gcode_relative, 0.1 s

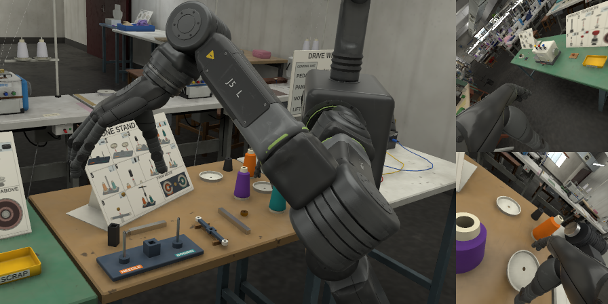R 159 -625 36, 0 0 -100, 59 -81 0, 96, tips 15 -12 123, 23 106 124, 6 106 125, -10 40 66, -21 39 60. L 330 432 453, 0 -1 -100, -96 -29 0, 96, tips 15 12 123, 21 -106 124, 4 -106 125, -13 -107 122, -28 -104 102. Base. Camera 93 1070 711, 12 -94 -32, -99 -15 7

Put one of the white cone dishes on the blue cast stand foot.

T1 G91 G1 X-0.3 Y-0.4 Z-7.0
